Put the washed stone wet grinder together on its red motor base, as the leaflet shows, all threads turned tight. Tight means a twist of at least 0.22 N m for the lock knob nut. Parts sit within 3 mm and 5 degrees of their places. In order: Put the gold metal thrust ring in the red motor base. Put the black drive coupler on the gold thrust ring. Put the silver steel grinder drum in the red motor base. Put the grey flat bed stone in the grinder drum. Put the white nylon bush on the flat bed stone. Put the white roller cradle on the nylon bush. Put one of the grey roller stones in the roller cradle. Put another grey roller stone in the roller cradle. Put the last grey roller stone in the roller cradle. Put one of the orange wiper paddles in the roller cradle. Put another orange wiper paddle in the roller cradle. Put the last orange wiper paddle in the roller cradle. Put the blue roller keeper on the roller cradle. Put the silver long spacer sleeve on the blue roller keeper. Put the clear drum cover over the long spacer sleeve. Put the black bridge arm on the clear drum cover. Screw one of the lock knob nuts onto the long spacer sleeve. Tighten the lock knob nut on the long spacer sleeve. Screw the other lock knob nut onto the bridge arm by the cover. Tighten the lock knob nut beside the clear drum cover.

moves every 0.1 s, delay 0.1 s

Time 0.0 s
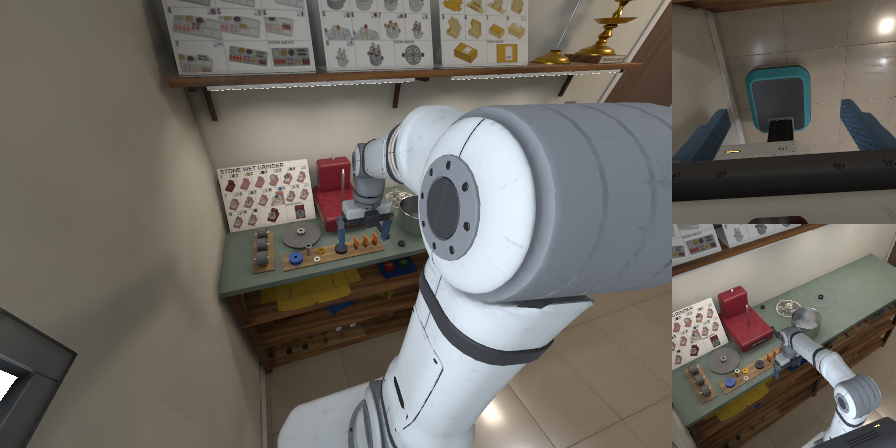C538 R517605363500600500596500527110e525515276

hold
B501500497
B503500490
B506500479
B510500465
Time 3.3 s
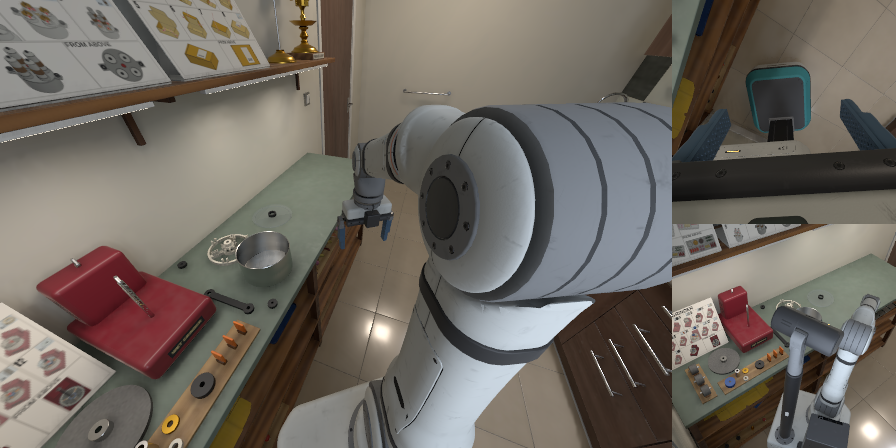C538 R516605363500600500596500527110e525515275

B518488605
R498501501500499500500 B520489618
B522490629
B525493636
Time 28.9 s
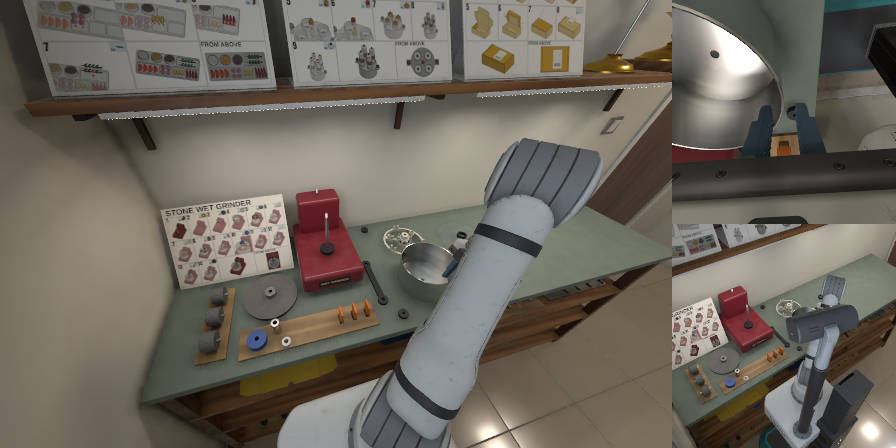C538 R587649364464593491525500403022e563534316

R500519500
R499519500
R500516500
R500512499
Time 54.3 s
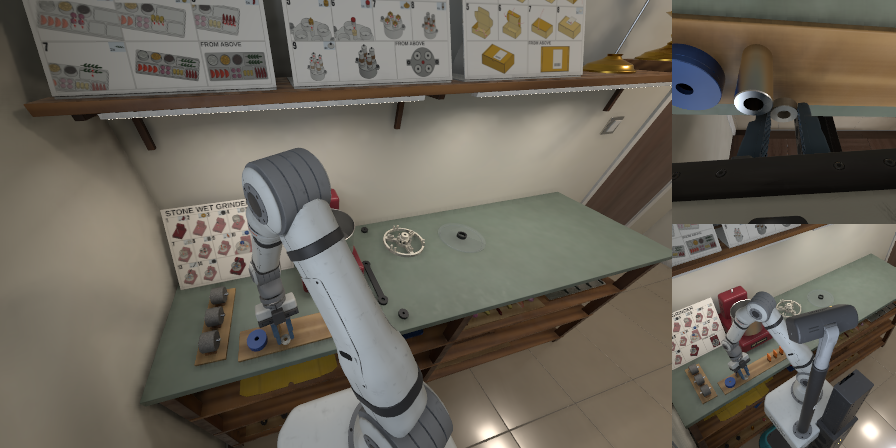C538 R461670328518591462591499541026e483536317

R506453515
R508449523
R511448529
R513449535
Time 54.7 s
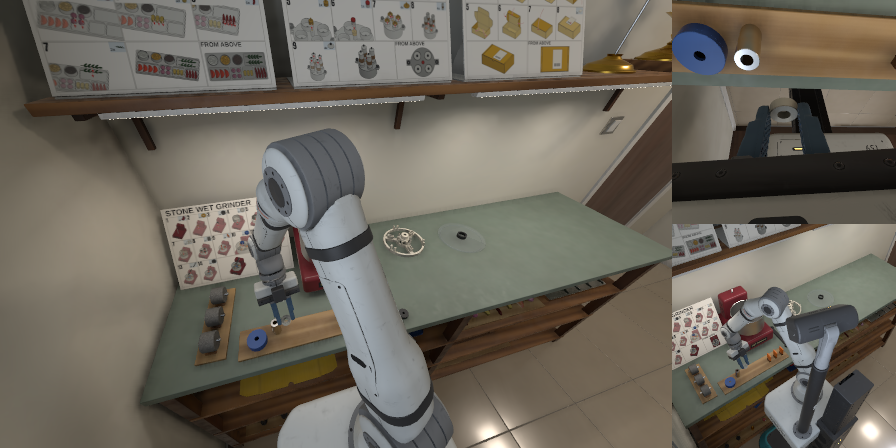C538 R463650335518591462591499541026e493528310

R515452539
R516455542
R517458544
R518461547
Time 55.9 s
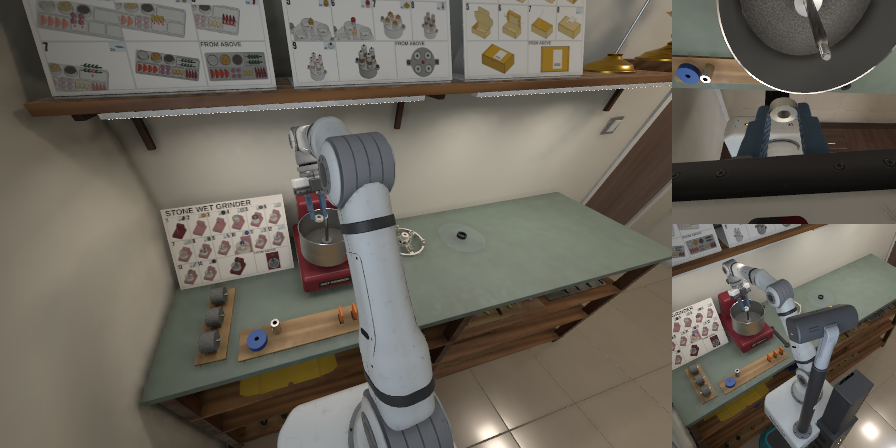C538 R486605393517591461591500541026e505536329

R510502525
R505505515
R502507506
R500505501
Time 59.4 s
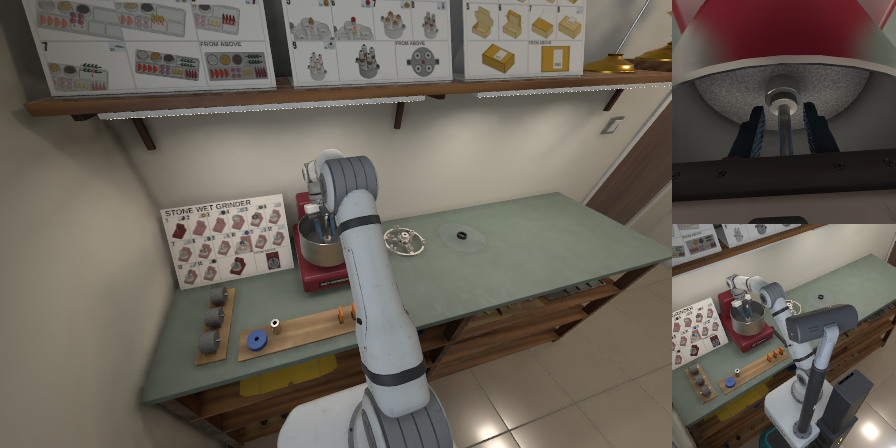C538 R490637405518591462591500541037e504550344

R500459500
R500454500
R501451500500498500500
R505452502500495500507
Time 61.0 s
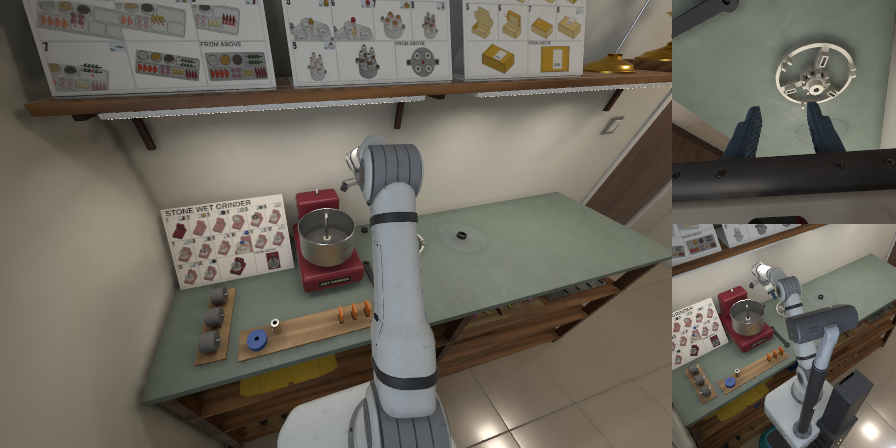C538 R543628427541591500499500600044e522543341

R550531521500468500500
R550532521501469500500
R544534519501472500500
R536536515501477500500
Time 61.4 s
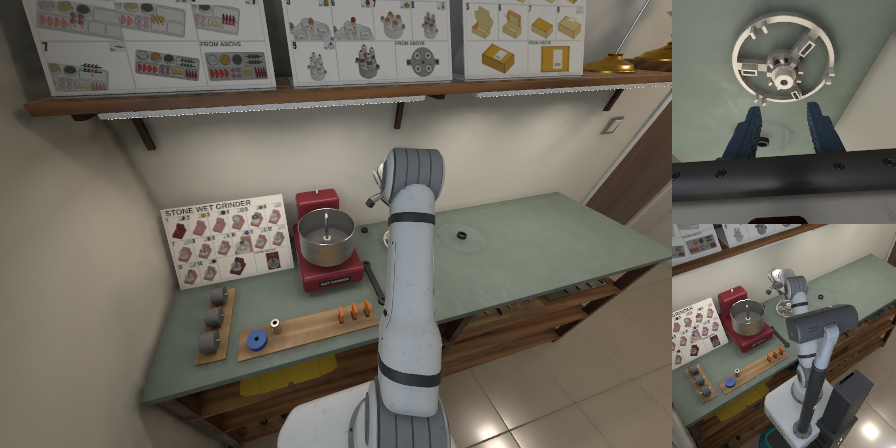C538 R565641437536591518453501589044e534546343

R523535510501483500500
R511530505501489500500
R503521501500494500500
R501514500
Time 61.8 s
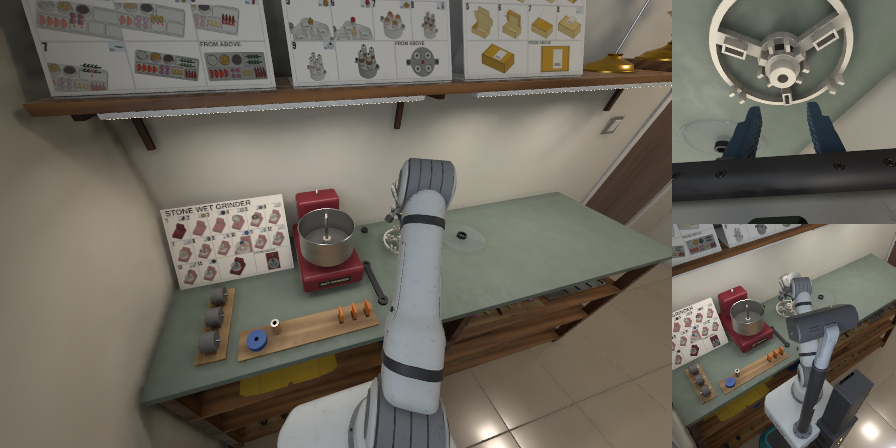C538 R575655441530591528432500573044e541553348

R501507500
hold
hold
R499506500501499501500
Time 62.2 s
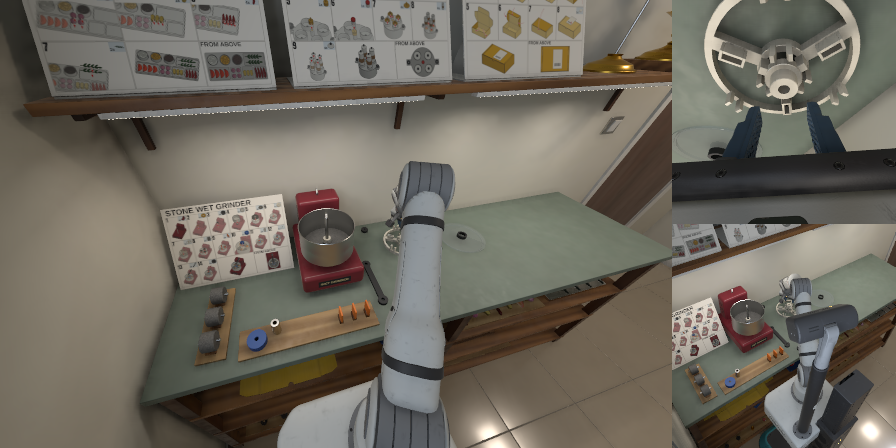C538 R576659442530591528430501572044e542555349

R499512500
R499516499
R499517500
R499516500
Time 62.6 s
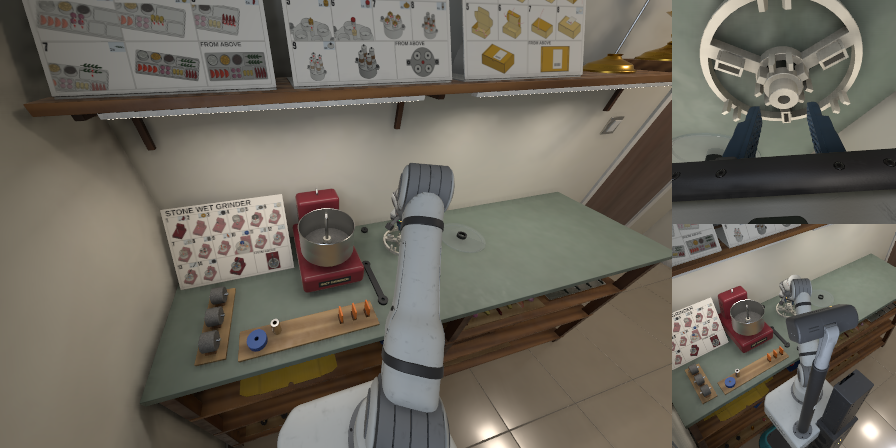C538 R575664441529591529430499571044e542557350

R500512500
R500506500
R500503499
hold
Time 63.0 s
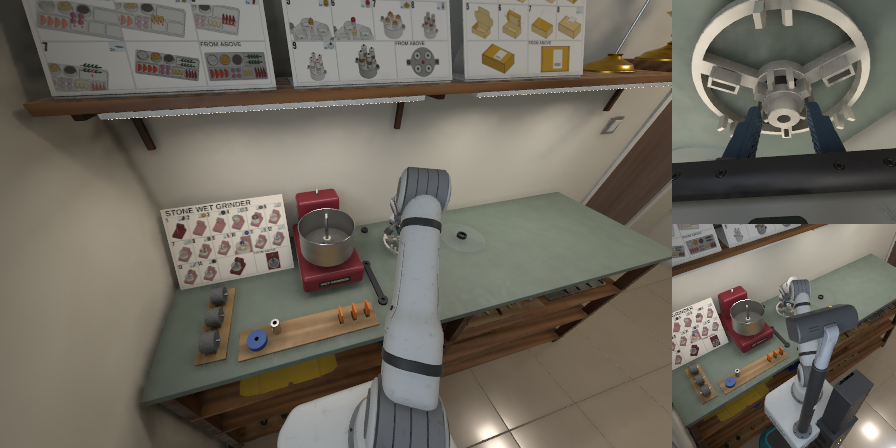C538 R575669442529591529430499571044e543559352

R500500500
R500499500500500500475
hold
hold
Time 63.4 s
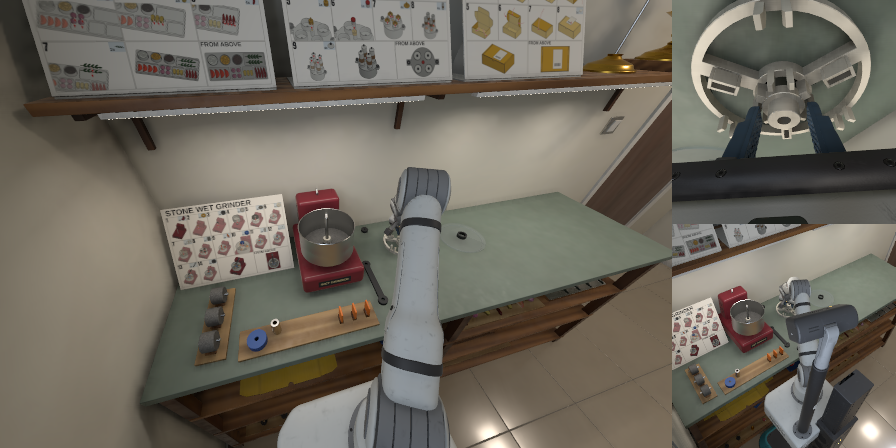C538 R575669441529591529430499571044e543559352

R500500500
hold
hold
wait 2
R500494500
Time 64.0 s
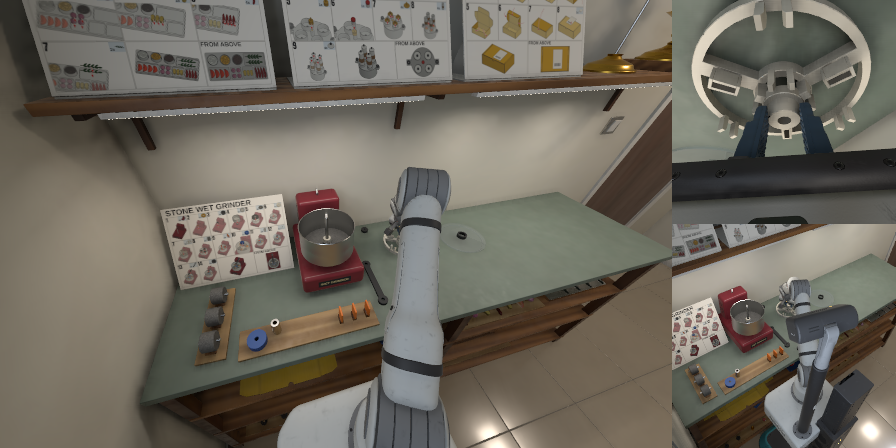C538 R575669441529591529430499571030e543559353

R501487499
R501478499
R500472500
R500468500
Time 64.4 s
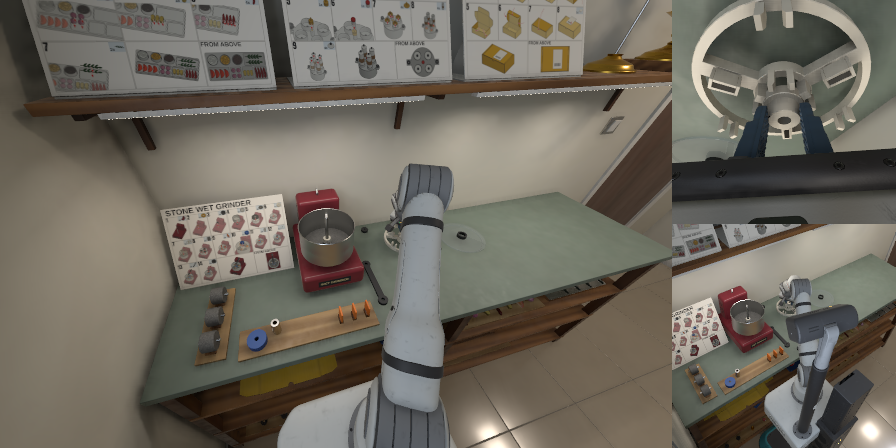C538 R575663441529591529430499571030e543557351

R500465500
R500462500
R500460500
R499458499
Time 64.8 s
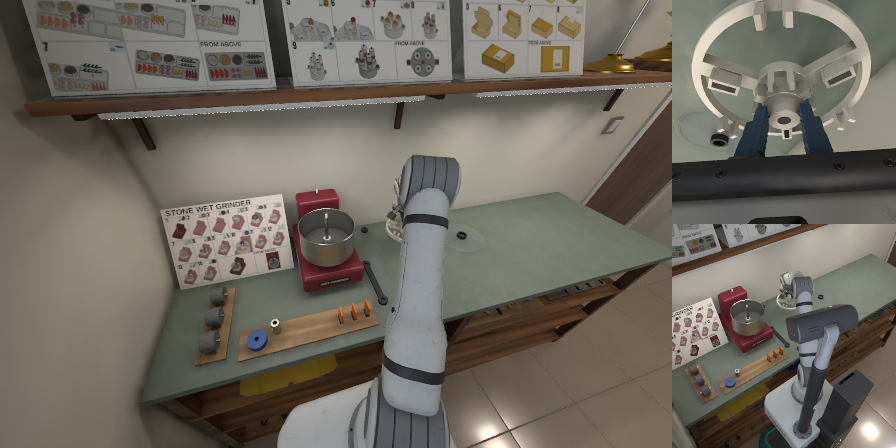C538 R575647441529591529430499571030e541550346

R496457498
R486454494
R474454490
R464457485
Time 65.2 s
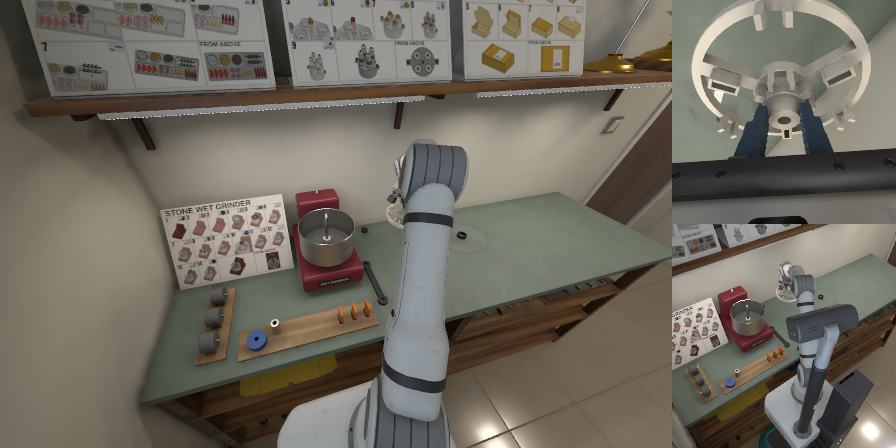C538 R571628439529591529430499571030e539542339

R458461482
R454465481
R452468480
R451471479
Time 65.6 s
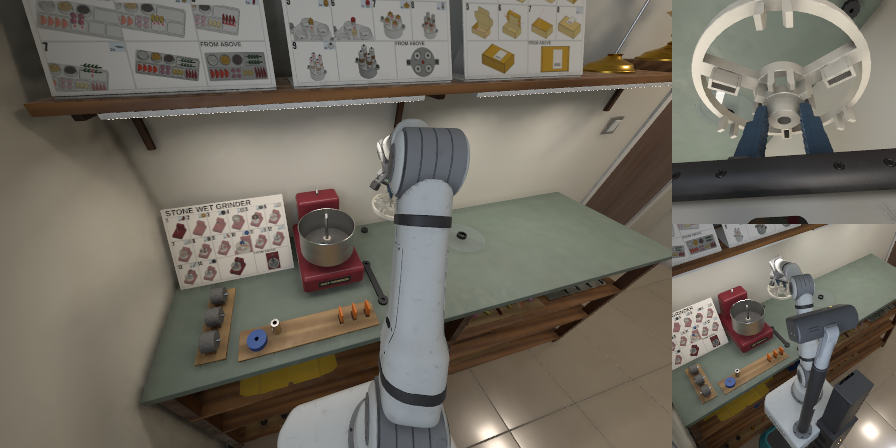C538 R553612432529591529430499571030e530533328

R450473479
R448476478500499500500
R447480478
R446484477
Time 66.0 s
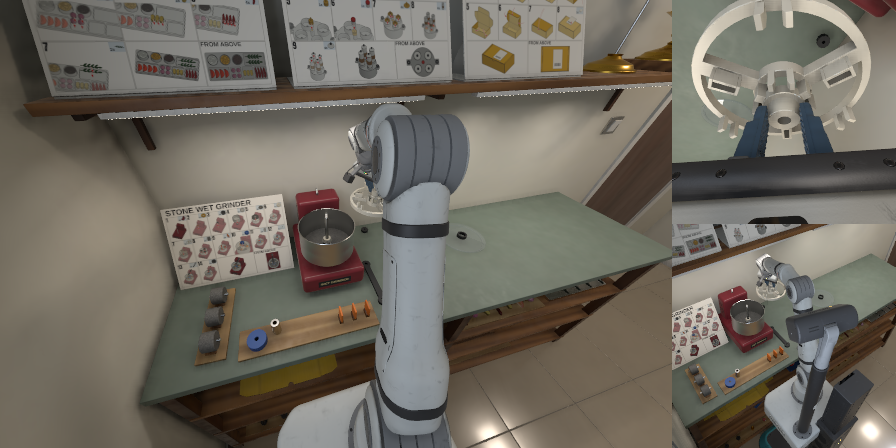C538 R531601422529591530429499571030e522526316

R446488478
R448493479
R451497480
R457499482
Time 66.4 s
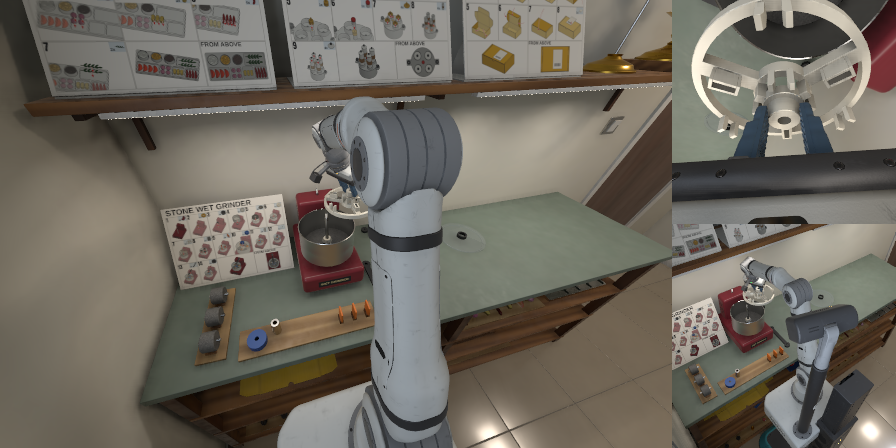C538 R508596413529591530429499571030e516523309

R462500484
R470500487
R477501490
R486502494
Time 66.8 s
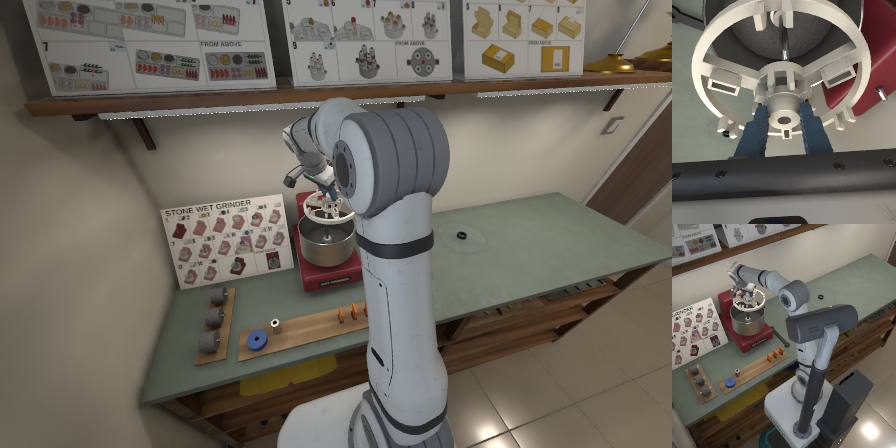C538 R493596406529591530429499571030e511522306

R493503497
R497503499
hold
hold
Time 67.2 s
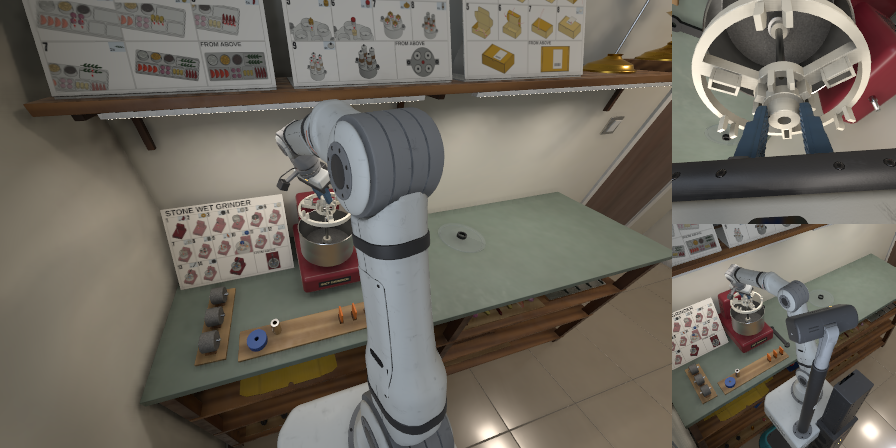C538 R490598405529591530429499571030e510522306

hold
R501503499
R501506499500499500500
R501509499
R500510500
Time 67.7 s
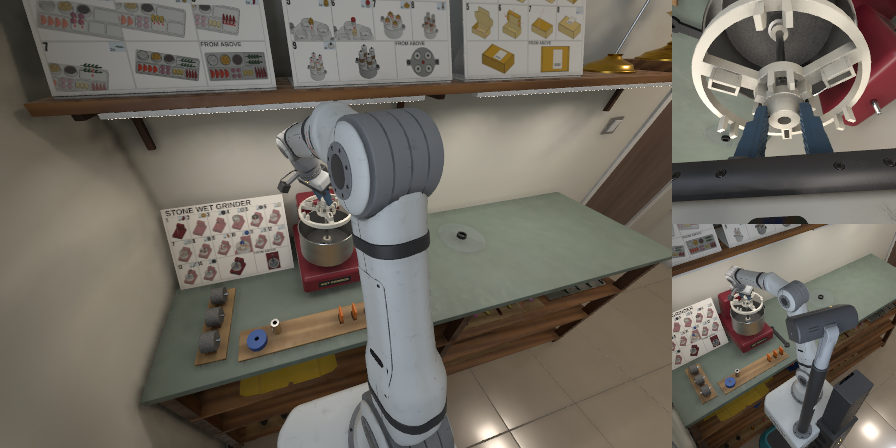C538 R490600405528591530429499570030e510522306

R500510500
R500510500
R500510499
R500510499
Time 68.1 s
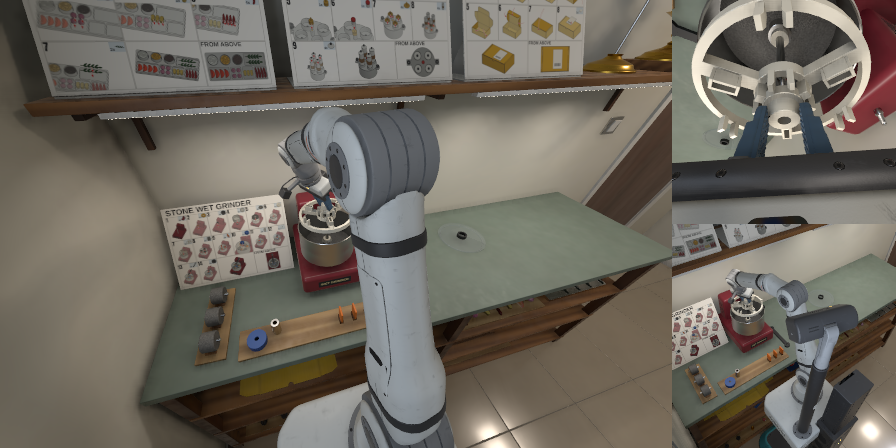C538 R490604405528591530429499570030e509523307

R500513500
R500517500
R501523500
R500529499
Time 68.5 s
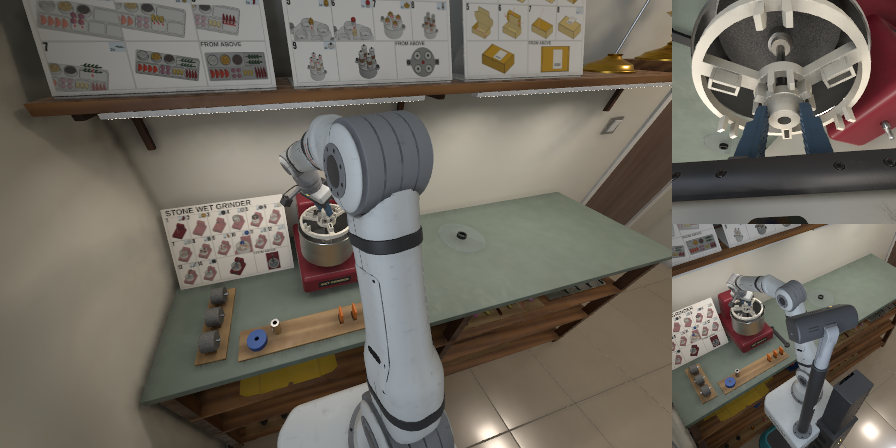C538 R490611405528591530429499570030e508524308

R500534499
R500535499
R500532499
R500526500
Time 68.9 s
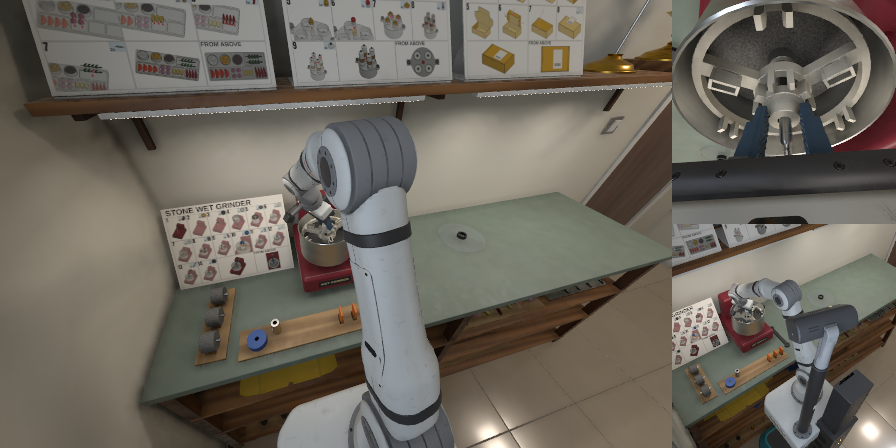C538 R490626405528591530429499570030e506526313

R500519499
R500513499
R500508499
R500505500500500500511
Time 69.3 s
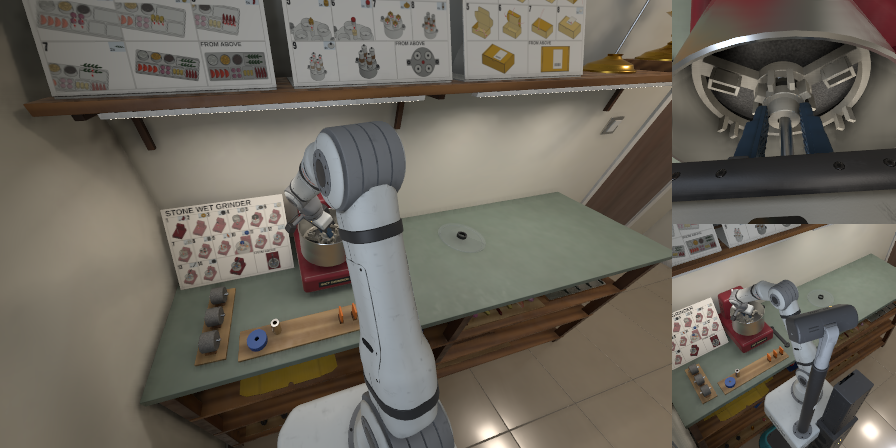C538 R490634405528591530428499570030e505528317

hold
hold
hold
hold
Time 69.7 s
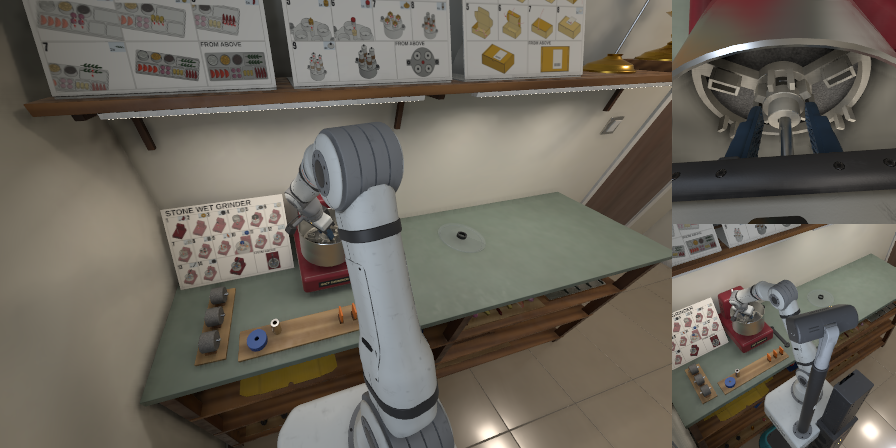C538 R490635405528591530429499570041e504529318

hold
R501493500
R501484500
R500474500
R499468498500501500528
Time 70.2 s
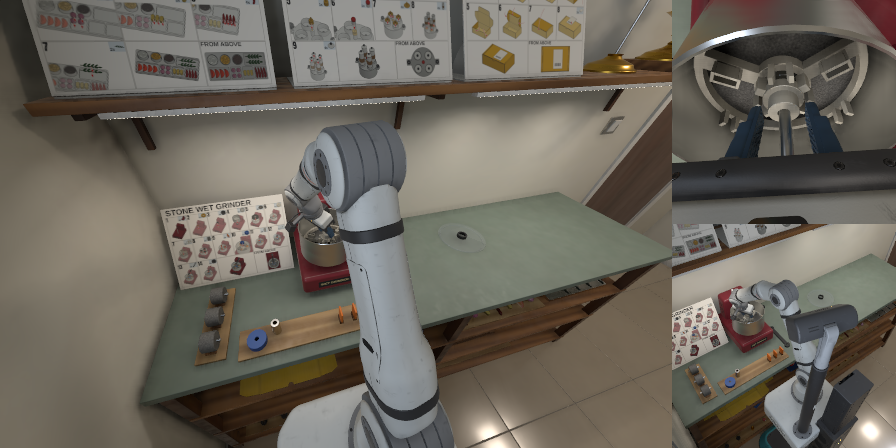C538 R490632405528591530429499570041e505528316

R493461494499503501500
R486460487497504503500
R472472474497506504500
R461489463496507504500
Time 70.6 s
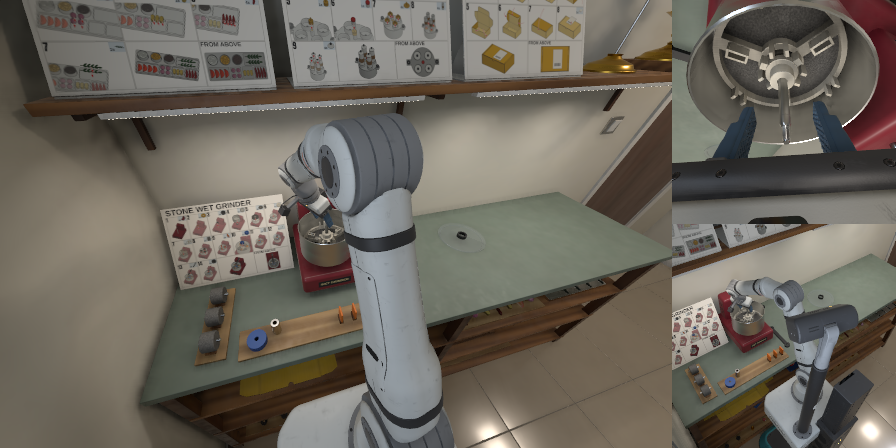C538 R487616402527592527431499572061e507524310

R455505459496508504500
R455516460496509505500
R454521463495509505500
R451523466495509506500
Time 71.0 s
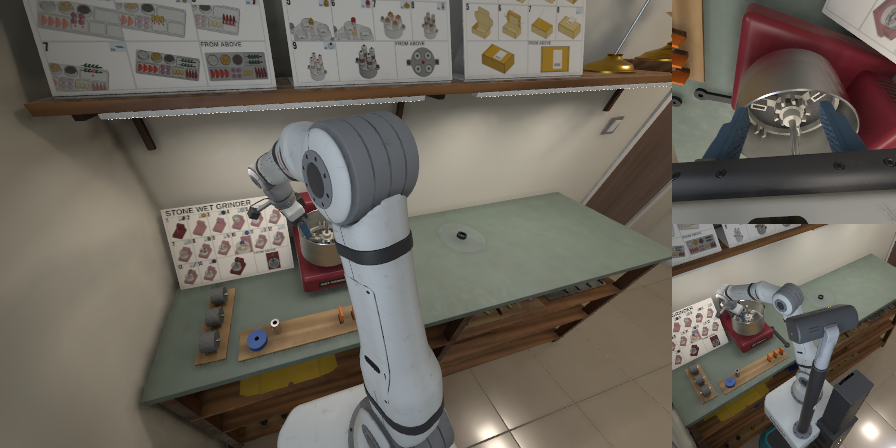C538 R469616386524595520440499580069e503523304

R447524471495510506500
R446524475496511507500
R444523480496510507500
R442522484496510507500
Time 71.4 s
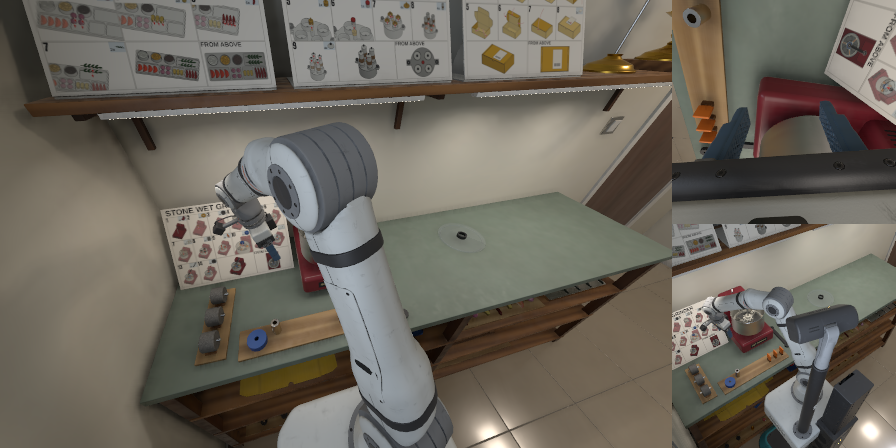C538 R447625373518598510453499588069e493527306

R440523489497510507500
R440523492497509507500
R442524494498508507500
R445527495498508506500
